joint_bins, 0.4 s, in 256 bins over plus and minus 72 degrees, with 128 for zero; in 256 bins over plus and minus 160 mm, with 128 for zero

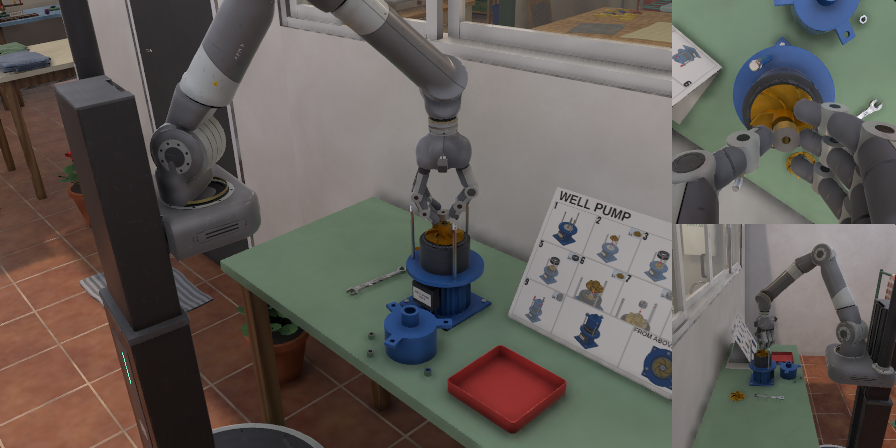R joints 46 28 23 110 -28 53 -165, 513 -231 245, 0 0 -100, -72 69 0, 22, tips 0 -22 175, 30 17 177, 0 24 179, -30 19 177. Torso joints 839. Camera -330 -1245 891, 44 78 -45, 85 -53 -8

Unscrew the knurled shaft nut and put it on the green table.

129 122 129 126 129 136 127 13 128 128 128 128 127 128 128 127 128 128 127 128 128
